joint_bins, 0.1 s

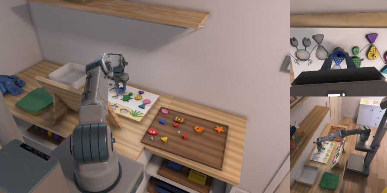R joints -35 80 -28 38 28 58 13, 726 321 65, 14 1 -99, 8 -100 0, 40. Torso joints 612. Base. Camera -261 -325 861, 73 34 -59, 44 -90 2

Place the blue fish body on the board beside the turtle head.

128 130 128 127 128 127 128 1 128 128 128 128
